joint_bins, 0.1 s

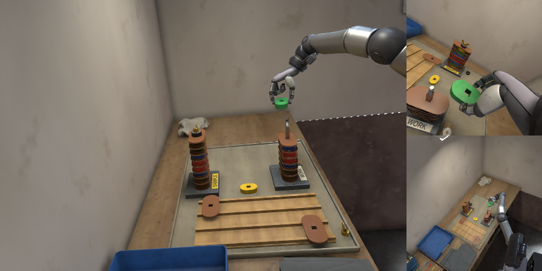R joints 137 30 -78 63 78 -75 -60, 395 -603 263, 13 25 -96, 89 -46 0, 25, tips 13 13 105, 13 63 106, 5 38 52, -8 36 47. Torso joints 736. Base. Camera 838 439 622, -15 -91 -38, -97 20 -11

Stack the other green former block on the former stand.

129 122 132 138 127 127 120 31 128 128 128 128 128 128 128 128 128 128 128 128 128 128 128 128
